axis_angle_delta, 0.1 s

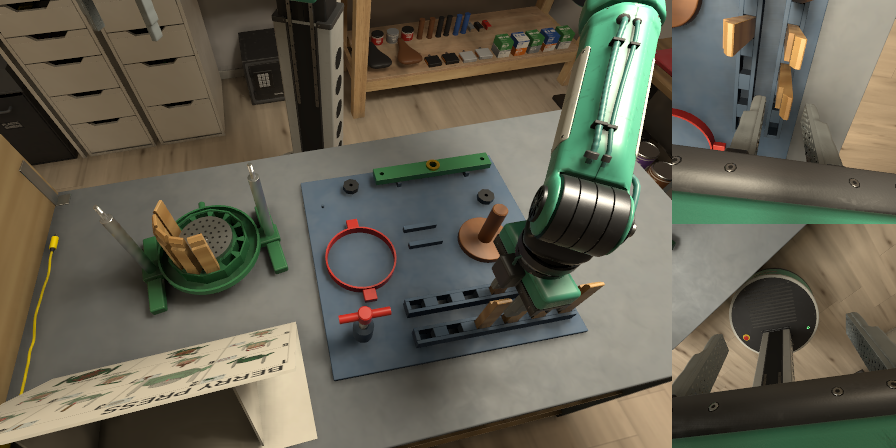R 402 -135 330, 0 0 -100, 0 -100 0, 110. L 628 588 153, -1 0 -100, 88 48 -1, 34. Base. Camera 922 426 684, -53 -18 -83, -30 95 -2

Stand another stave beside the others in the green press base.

right position: 0.0 0.0 0.0; rotation: 0.78 -0.63 0.05 0.1
left position: 0.0 0.1 -2.5; rotation: -0.11 -0.14 -0.98 0.5
base: 0.0 0.0 0.0
